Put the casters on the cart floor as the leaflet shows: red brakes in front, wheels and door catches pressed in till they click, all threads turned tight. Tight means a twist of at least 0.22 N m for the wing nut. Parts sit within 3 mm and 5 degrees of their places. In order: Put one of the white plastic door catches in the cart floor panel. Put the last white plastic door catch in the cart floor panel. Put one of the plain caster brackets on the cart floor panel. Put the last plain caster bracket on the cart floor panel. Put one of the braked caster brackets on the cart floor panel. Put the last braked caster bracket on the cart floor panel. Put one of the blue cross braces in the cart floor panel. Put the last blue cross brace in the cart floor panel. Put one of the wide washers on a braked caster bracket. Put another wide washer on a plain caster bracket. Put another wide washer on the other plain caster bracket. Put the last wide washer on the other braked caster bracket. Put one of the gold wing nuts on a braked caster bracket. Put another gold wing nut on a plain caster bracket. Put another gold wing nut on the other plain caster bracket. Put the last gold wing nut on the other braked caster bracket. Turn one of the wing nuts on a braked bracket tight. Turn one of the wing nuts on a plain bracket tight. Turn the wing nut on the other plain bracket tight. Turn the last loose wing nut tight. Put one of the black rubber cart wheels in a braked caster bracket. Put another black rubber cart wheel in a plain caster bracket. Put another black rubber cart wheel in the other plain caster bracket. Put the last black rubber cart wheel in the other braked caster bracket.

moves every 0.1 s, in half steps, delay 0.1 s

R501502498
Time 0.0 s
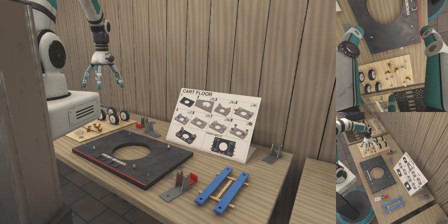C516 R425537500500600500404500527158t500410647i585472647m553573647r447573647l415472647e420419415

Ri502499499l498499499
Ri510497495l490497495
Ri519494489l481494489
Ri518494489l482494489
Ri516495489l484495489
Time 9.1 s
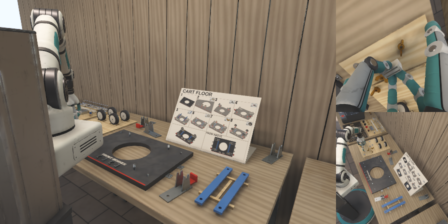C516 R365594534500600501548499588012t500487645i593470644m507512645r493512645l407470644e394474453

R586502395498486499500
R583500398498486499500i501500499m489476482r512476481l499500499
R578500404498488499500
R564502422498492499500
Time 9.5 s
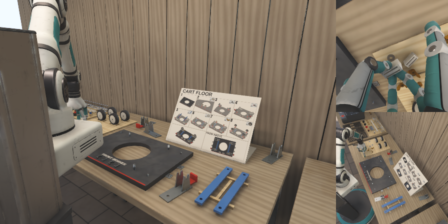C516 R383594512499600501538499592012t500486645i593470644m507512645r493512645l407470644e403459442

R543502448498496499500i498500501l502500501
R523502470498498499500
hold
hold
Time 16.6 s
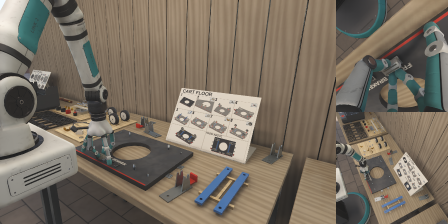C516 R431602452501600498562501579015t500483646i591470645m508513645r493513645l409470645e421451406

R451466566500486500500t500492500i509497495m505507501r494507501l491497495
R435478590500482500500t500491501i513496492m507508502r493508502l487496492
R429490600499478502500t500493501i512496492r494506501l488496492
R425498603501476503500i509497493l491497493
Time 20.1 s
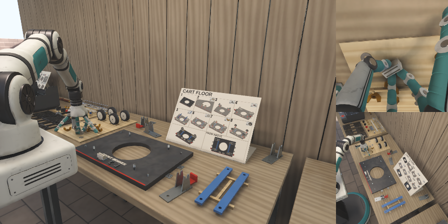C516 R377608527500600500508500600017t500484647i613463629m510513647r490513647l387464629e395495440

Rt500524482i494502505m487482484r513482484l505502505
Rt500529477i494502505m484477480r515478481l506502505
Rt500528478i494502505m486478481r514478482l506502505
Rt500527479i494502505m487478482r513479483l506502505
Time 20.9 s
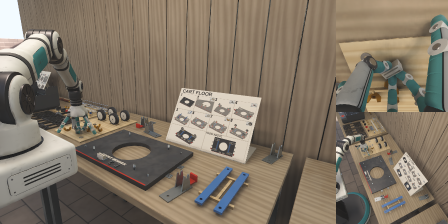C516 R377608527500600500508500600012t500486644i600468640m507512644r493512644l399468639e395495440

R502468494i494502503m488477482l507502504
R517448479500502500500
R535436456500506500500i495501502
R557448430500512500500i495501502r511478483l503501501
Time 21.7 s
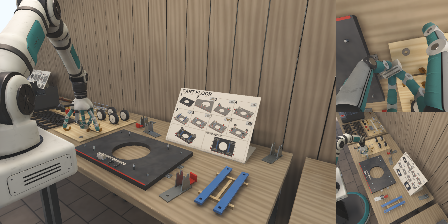C516 R395593506500600501521499598012t500486644i589471645m507512644r493512644l410471644e403470427

R579502401498520499500
R579500401498520499500
R579500401500520500500m489476482r510477483
R581502401500520500500
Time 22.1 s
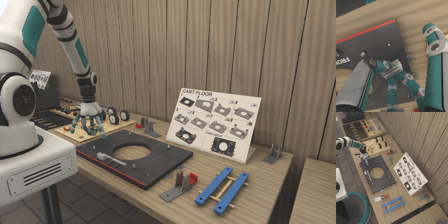C516 R412593484500600501535499594012t500486644i589471645m507512644r493512644l410471645e411458416

R581502401498520499500
R579502401498518499500
R579502401498518499500
R579504401498518499500
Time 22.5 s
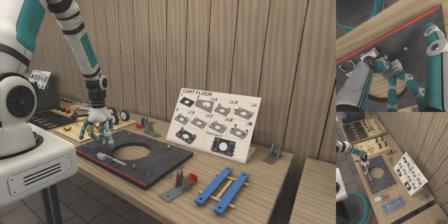C516 R429593463499600501549499587011t500486644i589471645m507512644r492512644l410471645e418450404

R578506404498516499500m490476483r510477484
R569514416498512499500
R557522430501510498500
R534526458
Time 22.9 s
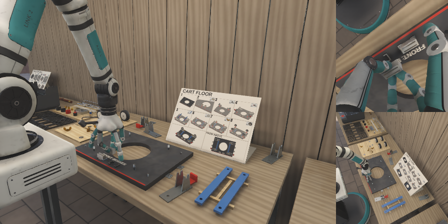C516 R445595443499600501558500581011t500486644i589471645m507511645r493511644l410471645e425446395

R513522484
R503514499498500499500
R500506500t500528478m491476482r509477483
hold
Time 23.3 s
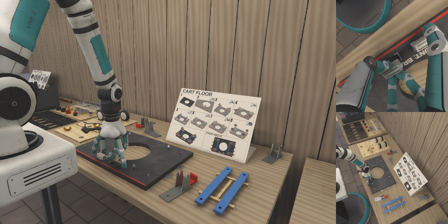C516 R448599440499600501559500580011t500486644i589471645m507511645r493511645l410471645e428447396

hold
R500502500
R500506500499502497500r508477484
R498510499497504497500
R496512498
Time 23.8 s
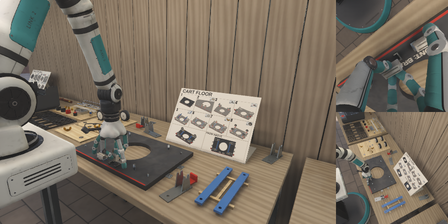C516 R448599440500600500560500580011t500486644i589471645m508511645r493511644l410471645e428447396

R499514497
R499514497
R501512498t500528479m492475483r507477484
R501512498
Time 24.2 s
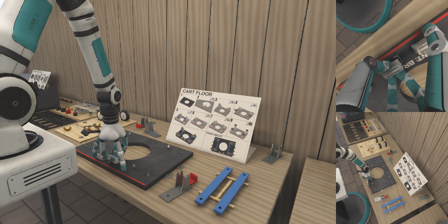C516 R448602440501600499561500579011t500486644i589471645m508511645r492511645l410471645e429448399

R501512498
R500512500
R500512500t500529477r507477484
R499512497
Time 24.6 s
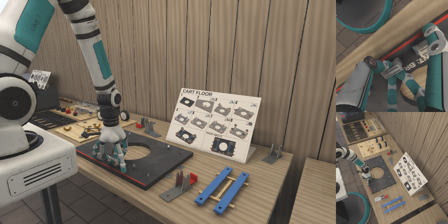C516 R448604440501600499561500579011t500486644i589471645m508511645r492511644l410471645e430450401

R501514498t500528478
R501516498
R501520498
R499524497t500528479m485479482r514480483
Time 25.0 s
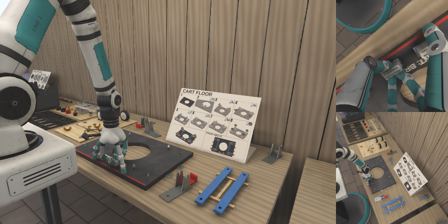C516 R448605440501600499561500579011t500486644i589471645m508511644r492511644l410471645e430450402

R499528497
R500502500
hold
hold
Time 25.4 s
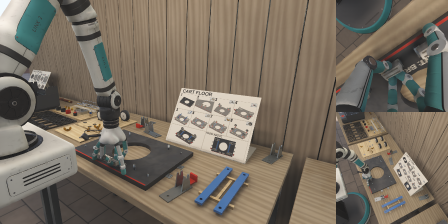C516 R448605440501600499561500579011t500486644i589471645m506512644r493512644l410471645e430450402

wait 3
R500502500t500523484m489482486r511482486
R500500500t500509495m496493496r505493496
R500498500t500499500m500500501r500500501
R500494500m500501500r500501500
R500474500t500500499m500500499r500500499
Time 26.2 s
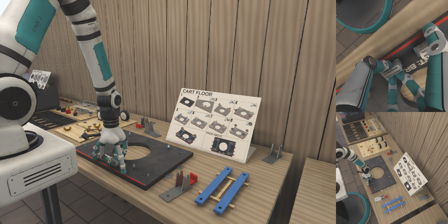C516 R448605440501600499561500579013t500485645i589471645m507512645r493512645l410471645e430450402

R501454498t500500499m500500499r500500499
R501446498t500499499m501502499r499502499
R501452498t500492501i510497495m506507501r495507501l490497495
R500472500t500491502i516495491m507508501r493508501l487496492
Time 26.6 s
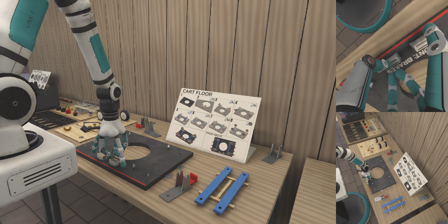C516 R448597440501600500561500579015t500484644i589471645m507513645r492513645l410471645e427446394

R500492500t500492502i514496492m507507502r494507502l487496492
Ri513496491r496504501l488496491
Ri509497492l491497493
Rt500498501i507498494r498501501l492497494
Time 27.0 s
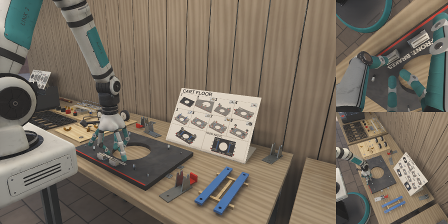C516 R448593440501600499561500579035t500474646i605466636m514521646r486521646l396467636e425444391

Rt500490503i499500500m506508503r494508503l498499499
Rt500470506i491503506m518524506r482524506l509503507
Rt500453503i482506511m530540503r470540503l520507513
Rt500447497i481506510m532543497r469543497l522507513
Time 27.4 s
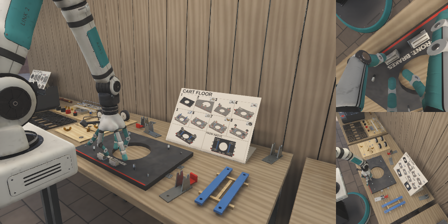C516 R448593440501600499561500579057t500463650i605466636m521529650r479529649l391465633e425444391

Rt500465494m523531494r477531494l516505508
Rt500482495l509503504
Ri498501501
Rm501502499r499502499
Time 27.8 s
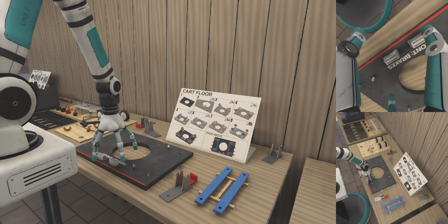C516 R448593440501600499561500579158t500412647i586472646m552571648r448571647l413472646e425444391

hold
hold
B505499500
B513498500
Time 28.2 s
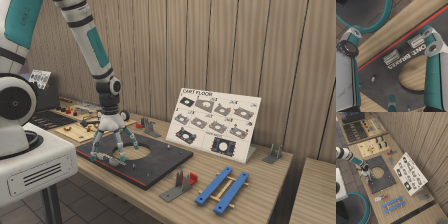C516 R448593440501600499561500579158t500410646i586472647m553573647r447573646l414472646e425444391

B522496500
B530495500
B537494500
B542493500
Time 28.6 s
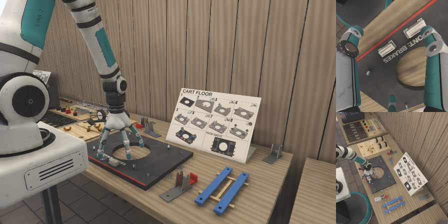C516 R454593446501600499561500579158t500410646i586472647m553573647r447573646l414472646e432444397

B547492500
R501502498 B550491500
B551491500
B550492500
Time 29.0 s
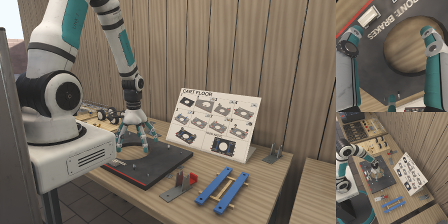C516 R469593460501600499561500579158t500410646i586472647m553573647r447573646l414472646e447444411

B548492500
B545492501
B540493501
B533495500
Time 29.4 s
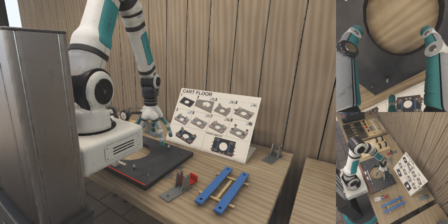C516 R484593475501600499561500579158t500410646i586472647m553573647r447573646l414472646e462444426

B525496500
B516497500
B507499500
hold
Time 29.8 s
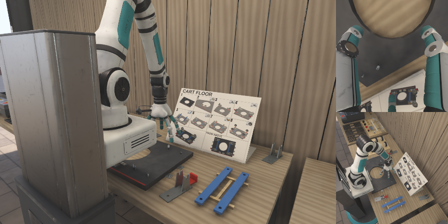C516 R493593483501600499561500579158t500410646i586472647m553573647r447573646l414472646e471444434

hold
hold
hold
R501492498t500504500i497501500m498498500r502497500l504501500
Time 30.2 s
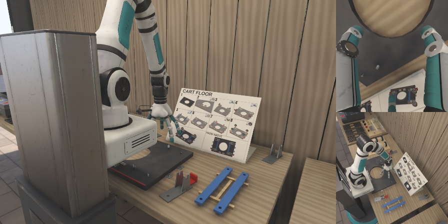C516 R493593483501600499561500580158t500410646i586472647m553573647r447573646l414472646e471444434

R502476496500498500500t500507500i494502500m496495500r504494500l507502500
R505446493500496500500t500510500i491503500m495492500r506492500l509503500
R511420489500494500500t500510500i491503500m494492500r506492500l510503500
R525400476500490500500t500509500i490503500m494491500r506492500l510503500
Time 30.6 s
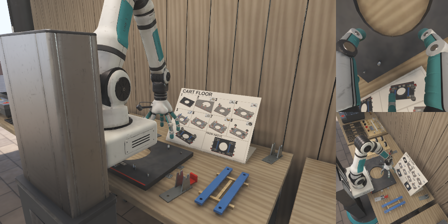C516 R493587482501600499559500580150t500417646i579474647m549568647r452567647l421474646e469441428

R540394460500486500500t500507500i490503500m494491500r506491500l510503500
R556402443499482502500t500505500i490503500m494491500r506491500l511504500
R570420429497478501500t500505500i490503500m494491500r507491500l511504500
R583442419498474499500t500506500i490503500m493491500r507491500l511504500
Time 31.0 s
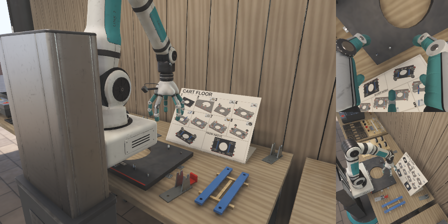C516 R501564474501600500551499586126t500427647i567478647m542557647r459557647l433478646e460437408

R590462412498470499500t500507500i490504500m493491500r507490500l511503500
R595478409498470499500t500508500i490504500m493491500r507490500l511503500
R598488408498470499500t500509500i489504500m493491500r507490500l511504500
R602494414498468499500t500509500i489503500m493491500r507490500l511504500
